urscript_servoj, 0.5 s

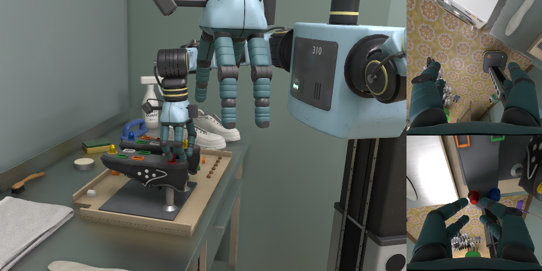R joints 78 39 -81 113 86 -93 -163, 399 -94 1081, -7 5 -100, -56 -83 0, 19, tips 18 -18 131, 19 18 131, -19 18 131, -19 -18 131. L joints -11 128 20 93 -52 93 -75, 430 389 1311, 0 0 -100, 0 -100 0, 112, tips 19 66 131, 19 -66 131, -19 -66 131, -19 66 131. Torso joints 839. Base. Camera 574 853 1413, -23 -93 -28, -97 23 3
servoj([1.3553, 0.6847, -1.4202, 1.9740, 1.5063, -1.6182, -2.8394]) # right
rq_move(211) # right
set_thumb([0.018, -0.018, 0.131]) # right
set_index([0.019, 0.018, 0.131]) # right
set_middle([-0.019, 0.018, 0.131]) # right
set_ring([-0.019, -0.018, 0.131]) # right
servoj([-0.1845, 2.2418, 0.3536, 1.6256, -0.9061, 1.6304, -1.3082]) # left
rq_move(0) # left
set_thumb([0.019, 0.066, 0.131]) # left
set_index([0.019, -0.066, 0.131]) # left
set_middle([-0.019, -0.066, 0.131]) # left
set_ring([-0.019, 0.066, 0.131]) # left
set_torso([0.839])
set_base([0.000, 0.000, 0.0000])

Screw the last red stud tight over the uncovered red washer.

servoj([1.3573, 0.6802, -1.4195, 1.9640, 1.5090, -1.6218, -2.8567]) # right
rq_move(232) # right
set_thumb([0.018, -0.014, 0.131]) # right
set_index([0.019, 0.013, 0.131]) # right
set_middle([-0.019, 0.014, 0.131]) # right
set_ring([-0.019, -0.014, 0.131]) # right
set_base([0.000, 0.000, -0.0001])
